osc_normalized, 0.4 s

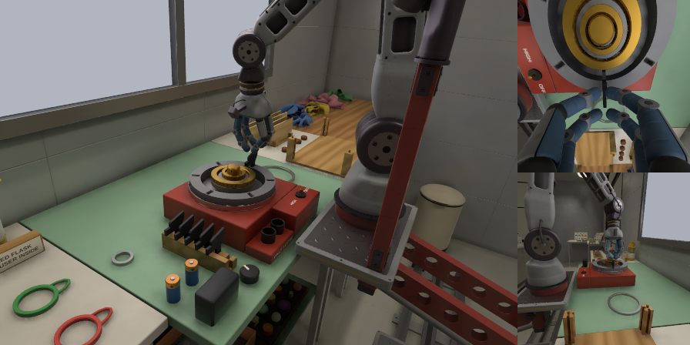R 612 59 163, -1 -17 -99, 100 -1 0, 5, tips 18 -10 145, 18 10 146, -18 11 146, -18 -10 146. Base. Camera 182 788 486, 44 -79 -43, -85 -52 6

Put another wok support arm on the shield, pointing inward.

[-0.186, 0.494, 0.030, -0.004, -0.003, 0.028, 0.87, 0.000, -0.015, 0.008, 0.000, 0.020, 0.005, 0.000, 0.014, 0.005, 0.000, -0.014, 0.007, 0.000, 0.000, 0.000]
